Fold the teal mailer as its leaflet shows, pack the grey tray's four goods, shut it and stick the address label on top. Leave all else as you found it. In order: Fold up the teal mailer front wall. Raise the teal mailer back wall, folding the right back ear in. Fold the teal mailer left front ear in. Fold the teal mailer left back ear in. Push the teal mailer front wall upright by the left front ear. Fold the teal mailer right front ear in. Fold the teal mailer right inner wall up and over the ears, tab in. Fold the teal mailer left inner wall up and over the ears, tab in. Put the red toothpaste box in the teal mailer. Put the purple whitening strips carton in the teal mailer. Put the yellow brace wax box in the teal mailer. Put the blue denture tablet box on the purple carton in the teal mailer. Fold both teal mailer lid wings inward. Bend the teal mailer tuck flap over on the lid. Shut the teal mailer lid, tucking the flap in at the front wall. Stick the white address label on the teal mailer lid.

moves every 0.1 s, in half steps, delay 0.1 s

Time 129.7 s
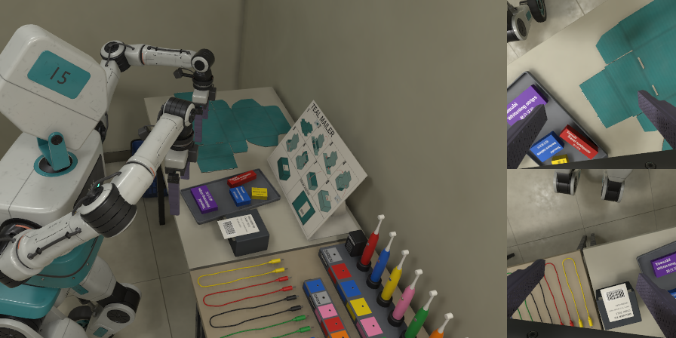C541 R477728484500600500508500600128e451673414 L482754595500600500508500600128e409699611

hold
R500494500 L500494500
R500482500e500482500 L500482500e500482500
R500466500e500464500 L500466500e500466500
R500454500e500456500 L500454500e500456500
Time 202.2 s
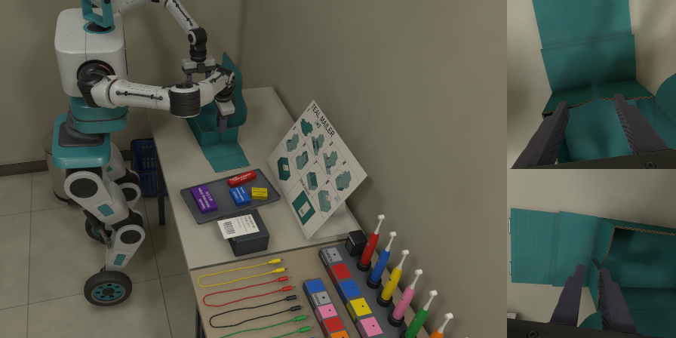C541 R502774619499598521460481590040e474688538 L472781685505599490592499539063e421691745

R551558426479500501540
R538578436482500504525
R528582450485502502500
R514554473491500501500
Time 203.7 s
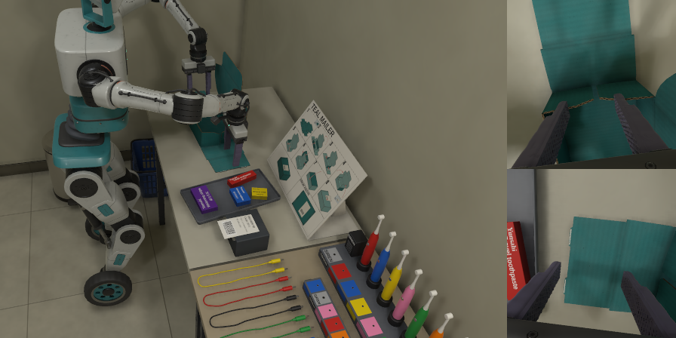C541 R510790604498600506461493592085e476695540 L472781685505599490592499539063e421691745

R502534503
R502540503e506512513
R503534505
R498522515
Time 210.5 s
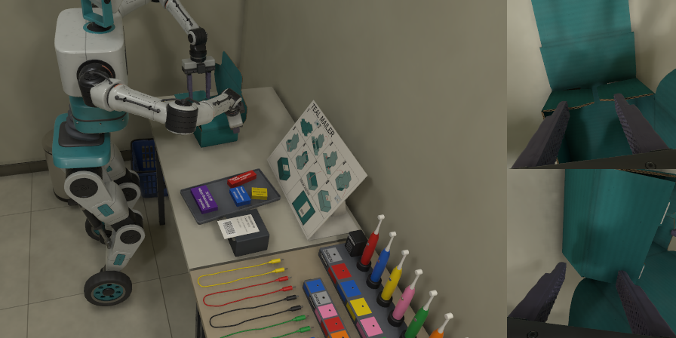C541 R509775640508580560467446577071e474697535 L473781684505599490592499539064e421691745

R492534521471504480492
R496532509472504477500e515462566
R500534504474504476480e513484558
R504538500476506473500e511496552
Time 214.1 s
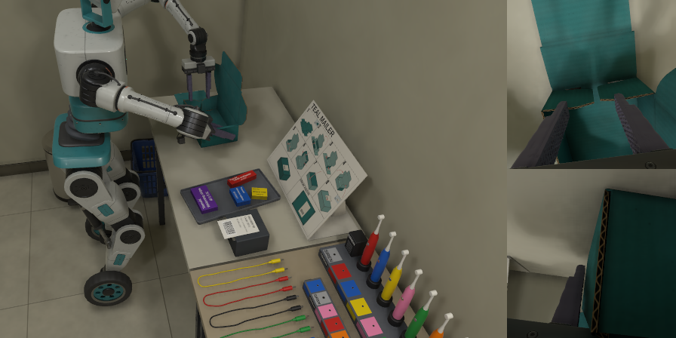C541 R510791639578552537458499591019e479718554 L472781684505599490592499539064e421692745

R506542491497504480500
R506540491498506482500
R506538491501508483494
R506532494505508490500
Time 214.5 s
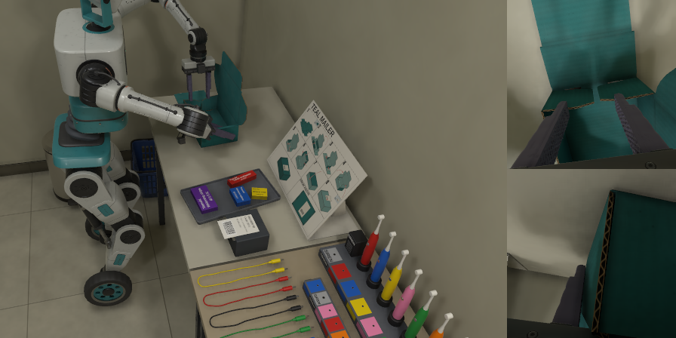C541 R510791639578552535457503590014e479718554 L472781684505599490592499539064e421692745

R503526498508504495496
R504522500508504490500
R504520500505502490500
R504520500503502489496
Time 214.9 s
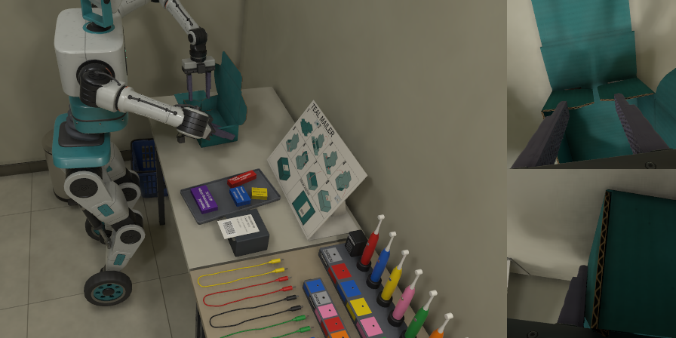C541 R510792639577554535459499591012e479718553 L472781684505599490592499539064e421692745

hold
hold
R504508500501502494492e500508507
R504498500499502498500
R504496502499500498497
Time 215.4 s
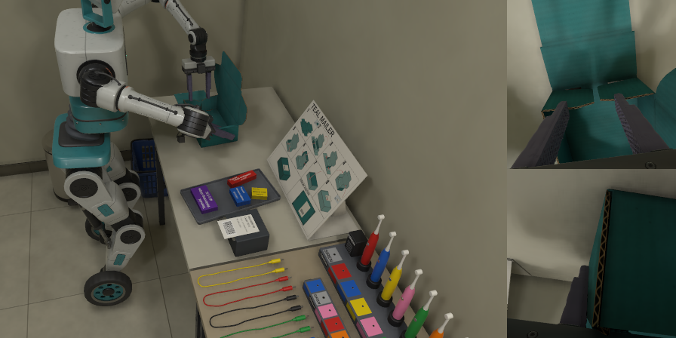C541 R510791638577555534460500591009e479717554 L472781684505599490592500539064e421692745

R504496502
R504498502502500499497
R504498502503500498497
hold
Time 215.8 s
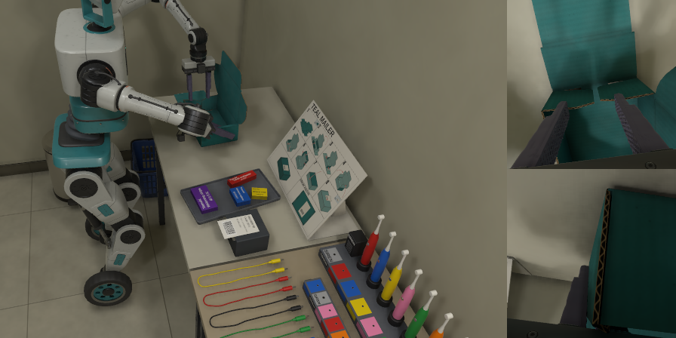C541 R510791638577555533460501592009e479716554 L472781685505599490592500539064e421692745

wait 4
R504502502
R504506502
R504512502
R504516502503500493500
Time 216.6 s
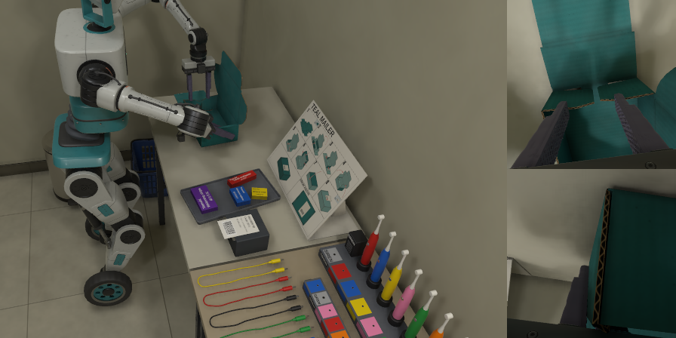C541 R510792638576555534459500591009e479717554 L472781684505599490592500539064e421692745

R504518502504500491500
R504524502506500487500
R503528501507500484500
R503532501507500481500
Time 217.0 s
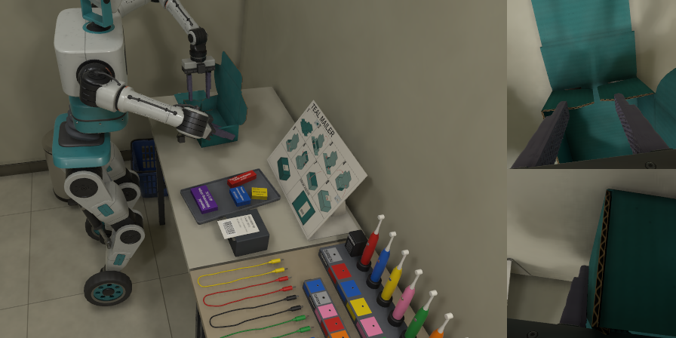C541 R510791638577553534460500591009e479718554 L472781684505599490592499539064e421692745

R503532501507500481500
R503534501507500481510
R502536499506500482509
R501538497501500483500e494538520
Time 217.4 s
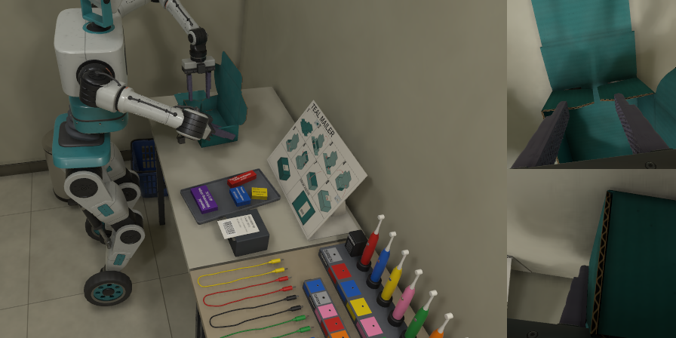C541 R510791638579551535459501591009e478719554 L472781684505599490592499539064e421692745

R501540497501500483500e495536522
R501540494498502482500
hold
R503538493502504485492
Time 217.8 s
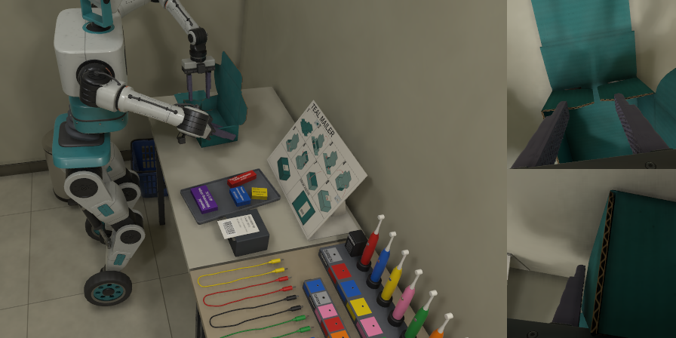C541 R510791639578552535458503591019e479718555 L472781684505599490592499539064e421692745

R502530496507504489500
R502524499508504495495
R502522499507502493500
hold
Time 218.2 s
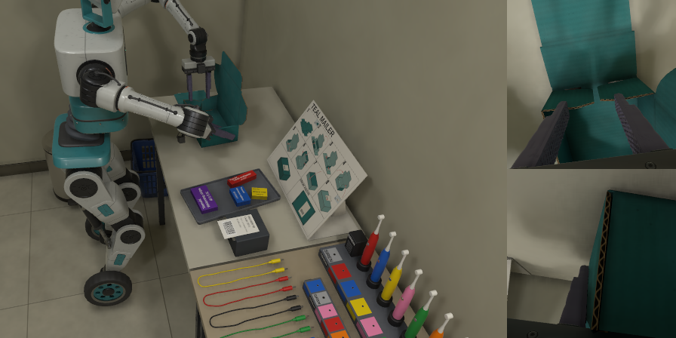C541 R510792638577553534459500591010e479718554 L472781684505599489592500539064e421692745

R501520502505500490500
R501520502505500490497
R501520502505500490497 L492528505
R501520502505500490497 L491504508501498502500
R503520501504500491497 L489480512501494502503
R502520499504500491497 L491470515501486502500
